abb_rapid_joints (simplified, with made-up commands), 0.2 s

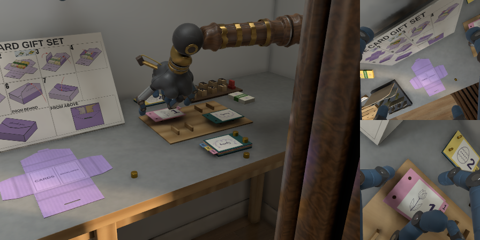R joints 40 65 -103 112 -150 81 -12, 707 -74 48, 53 1 -85, 1 -100 0, 140, tips 0 -70 179, 55 0 179, 0 90 179, 26 0 113. L joints -41 102 82 84 -98 -98 64, 773 241 406, 4 -2 -100, 32 -95 3, 195, tips 0 110 179, 110 0 179, 0 -110 179, -110 0 179. Torso joints 365. Camera -255 396 470, 80 -44 -40, -48 -87 0
T_ROB_R: MoveAbsJ [39.6,64.6,-103.2,111.9,-150.0,80.6,-12.0], v10, fine, tool0;
T_ROB_R: g_MoveTo 140.0;
T_ROB_R: Set_thumb [0.0,-70.1,179.0];
T_ROB_R: Set_index [55.2,0.0,179.0];
T_ROB_R: Set_middle [0.3,89.5,179.2];
T_ROB_R: Set_ring [25.7,0.0,113.0];
T_ROB_L: MoveAbsJ [-40.7,102.0,82.4,84.2,-98.5,-97.5,63.9], v10, fine, tool0;
T_ROB_L: g_MoveTo 195.4;
T_ROB_L: Set_thumb [0.0,109.7,178.9];
T_ROB_L: Set_index [109.8,0.0,178.8];
T_ROB_L: Set_middle [0.0,-109.8,178.8];
T_ROB_L: Set_ring [-109.8,0.0,178.8];
Set_torso [365.5];

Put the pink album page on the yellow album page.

T_ROB_R: MoveAbsJ [39.7,63.9,-104.0,111.1,-151.0,79.7,-11.9], v20, fine, tool0;
T_ROB_R: Set_thumb [0.0,-70.2,179.2];
T_ROB_R: Set_index [55.2,0.0,179.4];
T_ROB_R: Set_middle [0.3,89.4,179.3];
T_ROB_R: Set_ring [25.7,0.0,112.9];
